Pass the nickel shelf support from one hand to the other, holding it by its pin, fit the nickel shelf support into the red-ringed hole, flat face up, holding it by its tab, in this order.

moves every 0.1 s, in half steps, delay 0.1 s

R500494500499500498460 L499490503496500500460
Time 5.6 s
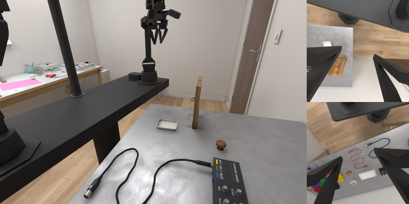C525 R423514311499600500550500587066 L505514460500600501550499587066

R505496507497498497460 L500494500496502500460
R511498515494494496460 L501500497496508500460
R524506535487486495489 L503514492496516500500
R534514555481480491500 L505528487497524499500
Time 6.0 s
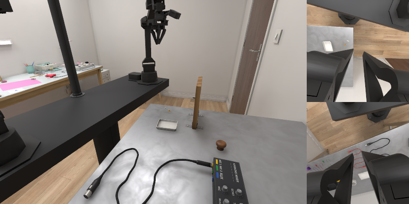C525 R426515313499600497547503588016 L505516459500600501555500584021

R546518576474472490500 L507542482497532499500
R553522588470468487500 L508554477497538499500
R558524595468464487500 L508560473497540499500
R561524596468464487500 L510562472497542499500
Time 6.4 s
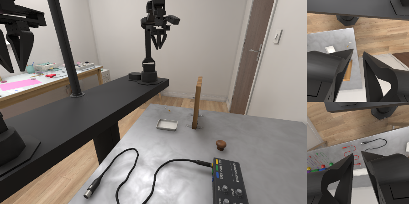C525 R433519325505599485535513593016 L505523456500600500570500572021

R561524596468464487500 L510564472497542499500
R564528594468464487500 L508564473497542499500
R565528596467464488500 L510564474497540499500
R567528595467464488500 L510564474497542499500
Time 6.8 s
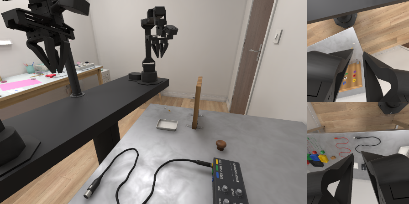C525 R443523341516594470517527595016 L506534452500600500585500552021

R566528598467464488500 L512564473497542499500
R565528596467464490500 L510564472497542499500
R565524596468464487500 L510564472497542499500
R568520597468464487500 L510564472497542499500
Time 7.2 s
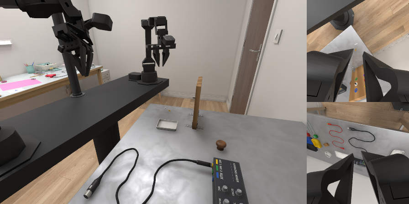C525 R453530358528586456498546589016 L508546447500600499596500526021

R568518597470466485500 L510564474497542499500
R568518597470466485500 L510564474497540499500
R568518597471464484500 L510564474497542499500
R567518600471464484500 L510564472497542499500
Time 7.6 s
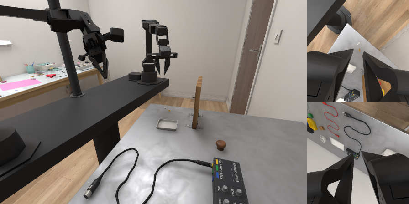C525 R463535373541575449485561578016 L509557443500600499600500502021

R568518602471464484500 L509562470497542499500
R570520603470464487500 L507562471498542501500
R570520603470464487500 L507562471498542501500
R572518602470464487500 L507564471498542501500
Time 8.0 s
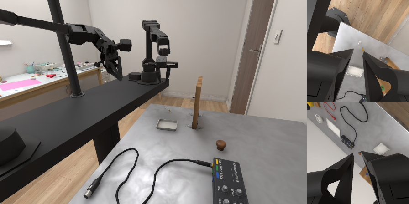C525 R472540387554565446475573564016 L510566440500600499598500480021

R568516602471464484500 L507570471497542499500
R566516602471462484500 L506576469496542500500
R562514600474464485500 L506586473496536500500
R561512596474466485500 L504594479497526499500
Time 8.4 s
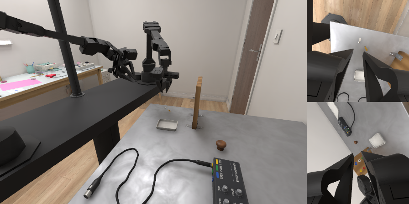C525 R481546402567553448469584545016 L511579435500600498590500457021

R554506581479472487500 L503586488
R543498564485478489500 L504568494498506501500
R532490543492484491500 L503542497
R520484526 L504520498
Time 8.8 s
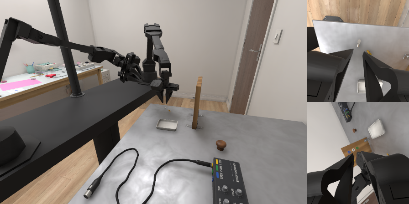C525 R488549413576544452467589530016 L511592434499600498587500451021

R513482516 L504506498
hold
R506480508502498495500
R506480508
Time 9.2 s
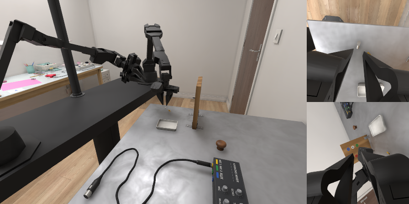C525 R489550413577543453467590529016 L512593434499600498587500451021

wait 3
L502504495497500499500
L502512490
L501520491
L499522492
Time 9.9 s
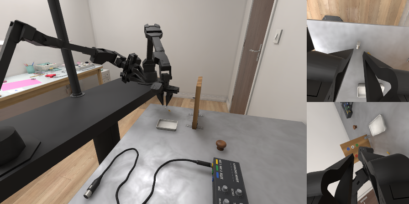C525 R489550414577543453467590529016 L512595434499600498587500451021

L499516492
L497512493
L498506494500498500500
hold
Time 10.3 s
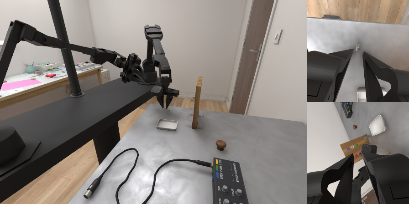C525 R489550414577543453467590529016 L512598433499600498587500451021

L498496494
L499492492497500499500
L499490492
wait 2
L499490492497500499494
hold
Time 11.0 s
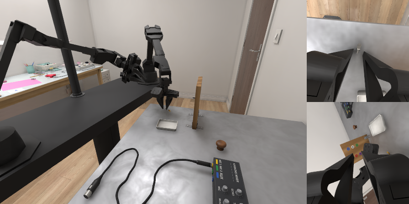C525 R489550414577543453467590529016 L511599434499600499588500452015

L499490492497500499495
hold
L499490492496502500497
hold
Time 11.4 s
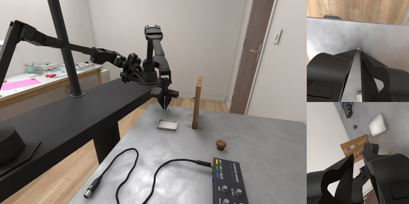C525 R489550414577543453467590529016 L511599434499600499588500452005

L499490492496502500497
hold
hold
L499490494497500499504
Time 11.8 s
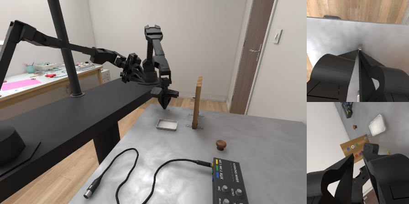C525 R489550414577543453467590529016 L511599434499600499587500452004

hold
hold
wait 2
L499474494
L499456494
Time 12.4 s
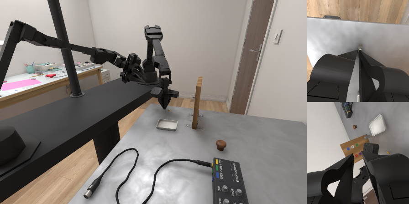C525 R489550414577543453467590529016 L511599434499600499588500452004

L498424490496492502500
L498392481494484502500
L500380474493472503500
L501390471495464504500
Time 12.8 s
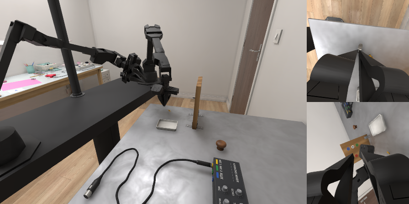C525 R489550414577543453467590529016 L511591434498600502591503458004

L502410473496458506500
L504422474498456505500
R505480507502498495500 L506428473498454505500
R507482510 L506432473498454505500
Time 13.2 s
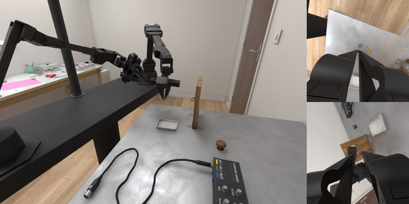C525 R489550414577543453467590529016 L511582432494600504598507482004

R510484513499496494500 L505438476499454507500
R513484520498494494500 L504444479499454507500
R516484526497492493500 L505448481501454508500
R518486532495490493500 L504450479501454508500
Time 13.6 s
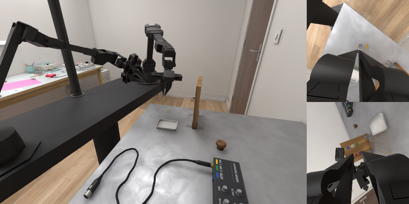C525 R491550415578542453467591526016 L511574429489599503599510508004

R518488538494488492500 L504452479503454507500
R523488543492486492500 L501452478503454507500
R526488545492484491500 L502452480503454507500
R529488546490484491500 L500452480501456508500
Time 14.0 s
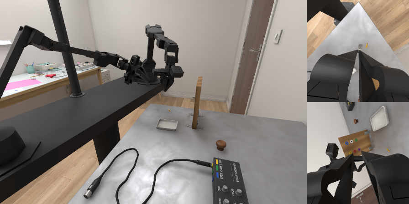C525 R493552420582538456467593519016 L511569427485599503593513535004

R529488546490484491500 L501452482501454508500
R528490545492484491500 L501452482501454508500
R526488541493486490500 L503452481501454508500
R523486538494486492500 L503452481501456508500
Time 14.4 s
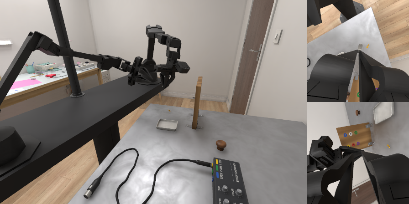C525 R497554426586533460468594510016 L511563424480598502580516558004

R520484533495488493500 L503452481501458508500
R517482530497490493500 L502452484501460506500
R512480523 L503458486500468504500
R511480519 L502464488497478503500
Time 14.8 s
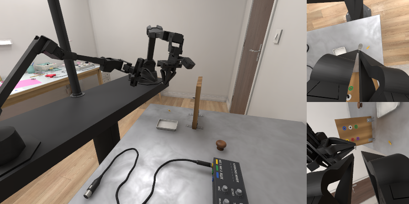C525 R500555430588531463469595505016 L511558423476597499564516575004

R506478515502496495500 L501474493497488503500
L502478495
L503482497496496502500
R503476507502498495500
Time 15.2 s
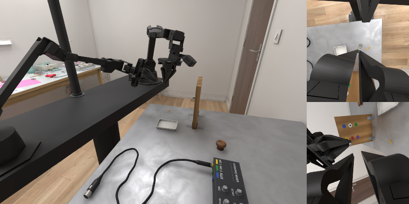C525 R500555431588530464469595504016 L511556422475597498559517579004

hold
L502484495
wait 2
R511478500506500498500
R519476494509502501500
R533474481512506503500
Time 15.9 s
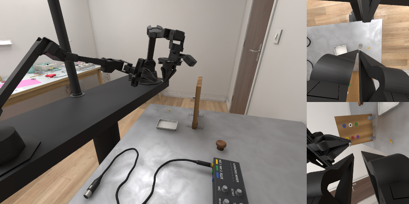C525 R501555431588530464469595504016 L511556422475597498559517579004

R548470469514508507500
R550472465512508508500
R546474470511506504500
R533478481509504501500
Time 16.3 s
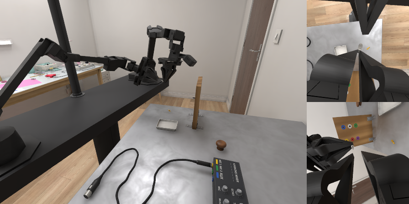C525 R507554426585537462463593509016 L511556422475597498559517579004

R521480493
R513480501
hold
R507480501
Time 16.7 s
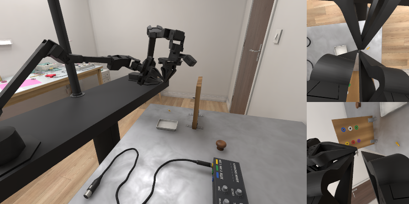C525 R510554425584539462463592511016 L511556422475597498559517579004

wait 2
R504472498503498497500
R504466498501498497500
R503466497497496499500
R505466496496496500500
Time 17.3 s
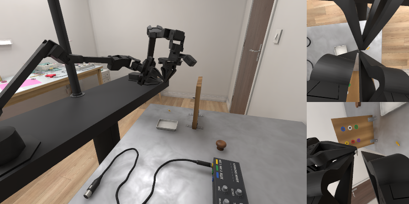C525 R510554425584539462461592509016 L511556422475597498559517579004

R505464496496496500500
R503464497497496497500
R503464497
hold
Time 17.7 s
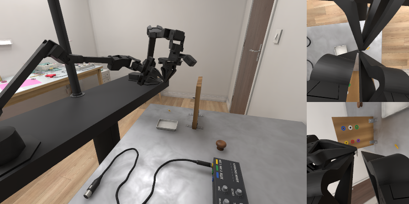C525 R510554424584539462459591504016 L511556422475597498559517579004

hold
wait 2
R501460497502500495500
R501460497501500493500
hold
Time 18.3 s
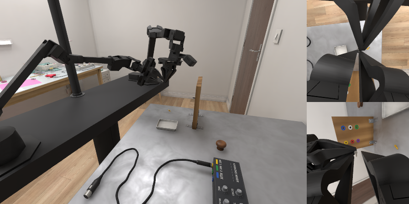C525 R510555424584539462459591503016 L511556422475597498559517579004

R501460497501500493500
R499462498
R499462498
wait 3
R497462499506502493500
hold
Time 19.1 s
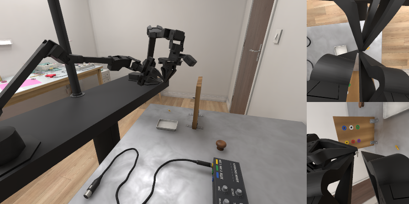C525 R510554424584538462460592502016 L511556422475597498559517579004

R497462499508502492500
hold
hold
hold
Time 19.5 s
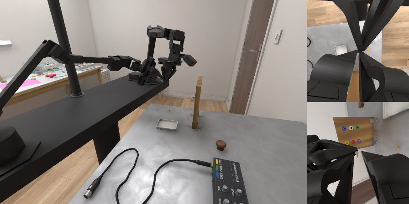C525 R510554424584538462461592504016 L511556422475597498559517579004

hold
hold
hold
R496462502
hold
hold
hold
hold
R497462503
R495462504
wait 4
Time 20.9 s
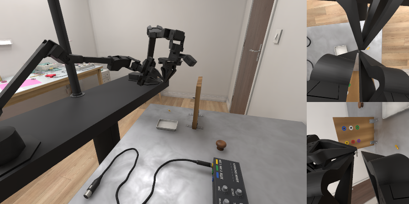C525 R510554425584538462460592503016 L511556422475597498559517579004

R498462501504500494497
hold
R498462501504500494497
hold
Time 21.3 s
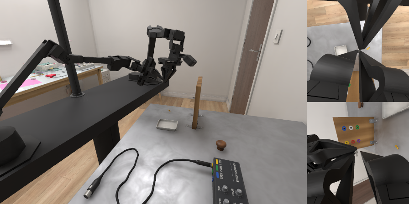C525 R510554425584538462460592503010 L511556422475597498559517579004

R499462503504500494497
hold
R499462503504500494497
R499462503
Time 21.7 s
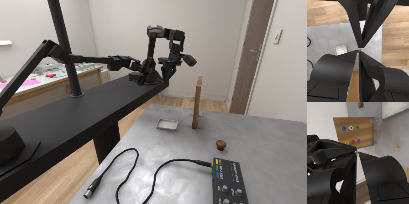C525 R509554424584538462460592503001 L511556422475597498559517579004

hold
hold
L503486497497500499516
R499462503506500493507
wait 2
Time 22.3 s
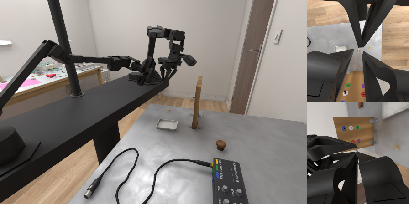C525 R509554424584538462461592504001 L511556422474597498559517579020

hold
hold
L505482496
L507478495495500498500
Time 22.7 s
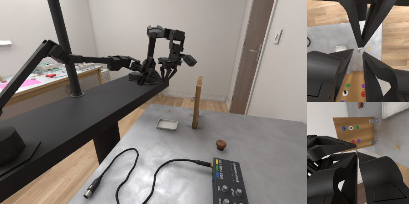C525 R509554424584538462461592504001 L511556422474597498559517579020

L510472493
L514466492
L520458496
L527454502495498498500
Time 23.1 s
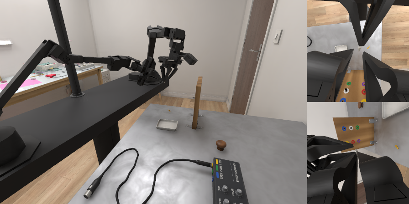C525 R509554424584538462461592504001 L512554421475597498560517579020

L532450513
R501462502504498494500 L534448524493500499500
R508466499505496491500 L534442538
R520470496505492487500 L534430549
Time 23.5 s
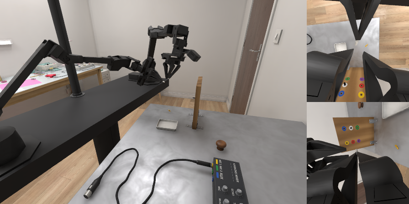C525 R510554425585538462461592504001 L517551424475597499559517579020

R538478488506488482500 L531428556
R560480478507482475500 L531432556492500497500
R580484468506476469500 L528436555492500497500
R591488463506472467500 L525438554
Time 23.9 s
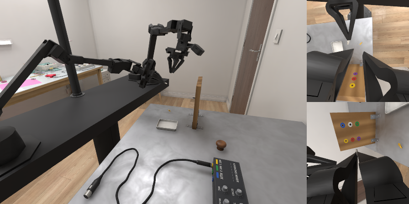C525 R515557424589532469467594503001 L521545431475597498559518579020

R595490463505470465500 L522440551
R594498466503468466500 L520444546492500497500
R587512469500468470500 L517448539
R576520474498470475500 L514454533
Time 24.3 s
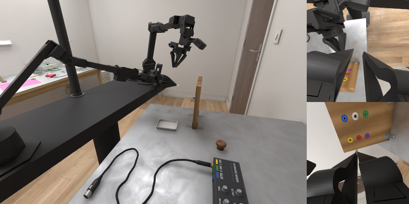C525 R532559418598514486486599503001 L525540439475597497559518578020

R559512479498476479500 L509458527
R540506487498484486500 L504462520
R523494497498490490500 L502466514
R512484503
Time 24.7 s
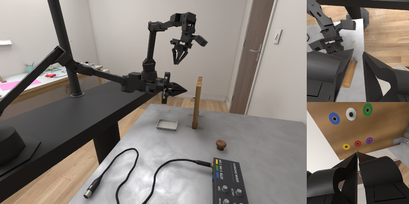C525 R539565414600507496493600501001 L527538442475597497559518578020

R508476508501496493500
hold
hold
hold
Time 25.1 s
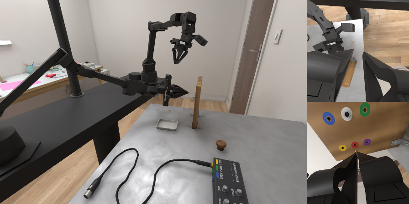C525 R539565415600507497493600500001 L527538442475597497559518578020

hold
R512470497505500491500
R518470497506500489500
R527470493510500487500
R532468488510500487500
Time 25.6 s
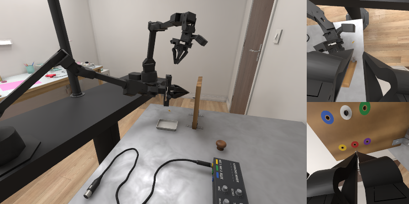C525 R541565415600504498496600503001 L527538442475597497559518578020

R530468489510500487500
R525468493
hold
R511470504503498492500
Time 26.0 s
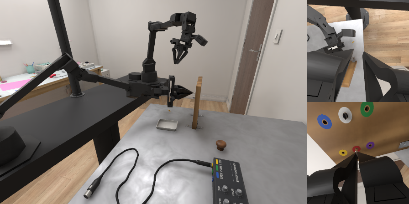C525 R544565413600502498499600505001 L527538442475597497559518578020

R506470504
hold
hold
hold
